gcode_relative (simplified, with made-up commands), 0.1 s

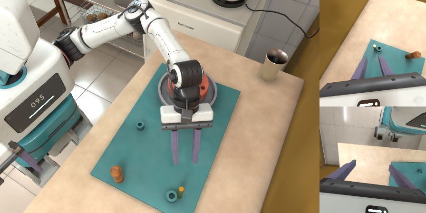R 323 -216 1223, 0 0 -100, 0 100 0, 128. L 613 106 1153, 28 -36 -89, -79 -61 0, 43. Camera 699 -155 1837, -30 45 -84, 83 55 0

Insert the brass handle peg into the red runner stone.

T2 G91 G1 X8.5 Y-17.6 Z-1.6 A-0.7 B-0.3 C1.9 S42.7
